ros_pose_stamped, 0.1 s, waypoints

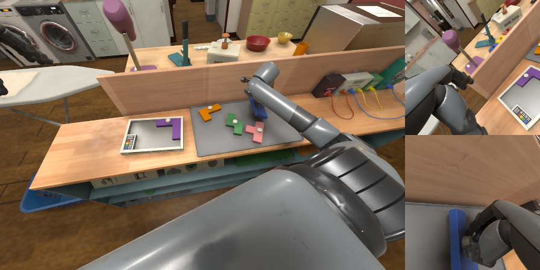R 487 -534 97, -15 1 -99, 52 -85 -8, 14, tips 15 30 123, 25 60 125, 6 59 124, -14 42 57. L 552 222 424, 1 0 -100, -86 51 0, 96, tips 17 13 122, 29 -106 123, 6 -107 125, -18 -107 121. Camera 115 -30 601, 50 -23 -83, -42 -91 0
right_pose: {position: {x: 0.4871, y: -0.5343, z: 0.0967}, orientation: {x: -0.960, y: -0.270, z: 0.073, w: 0.024}}
right_gripper: {position: 0.0136}
right_thumb: {thumb_x: 0.0155, thumb_y: 0.0296, thumb_z: 0.1229}
right_index: {index_x: 0.0247, index_y: 0.0602, index_z: 0.1249}
right_middle: {middle_x: 0.0056, middle_y: 0.0592, middle_z: 0.1241}
right_ring: {ring_x: -0.0135, ring_y: 0.0424, ring_z: 0.0570}
left_pose: {position: {x: 0.5521, y: 0.2218, z: 0.4235}, orientation: {x: -0.496, y: 0.868, z: -0.001, w: 0.003}}
left_gripper: {position: 0.0960}
left_thumb: {thumb_x: 0.0169, thumb_y: 0.0126, thumb_z: 0.1220}
left_index: {index_x: 0.0291, index_y: -0.1060, index_z: 0.1235}
left_middle: {middle_x: 0.0056, middle_y: -0.1069, middle_z: 0.1246}
left_ring: {ring_x: -0.0180, ring_y: -0.1070, ring_z: 0.1210}

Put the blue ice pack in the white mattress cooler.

right_pose: {position: {x: 0.4956, y: -0.4924, z: 0.0973}, orientation: {x: -0.907, y: -0.416, z: 0.049, w: 0.031}}
right_gripper: {position: 0.0002}
right_thumb: {thumb_x: 0.0222, thumb_y: 0.0629, thumb_z: 0.1087}
right_index: {index_x: 0.0227, index_y: 0.0381, index_z: 0.1152}
right_middle: {middle_x: 0.0056, middle_y: 0.0428, middle_z: 0.1149}
right_ring: {ring_x: -0.0133, ring_y: 0.0416, ring_z: 0.0575}
left_pose: {position: {x: 0.5525, y: 0.2223, z: 0.4232}, orientation: {x: -0.496, y: 0.868, z: -0.001, w: 0.004}}
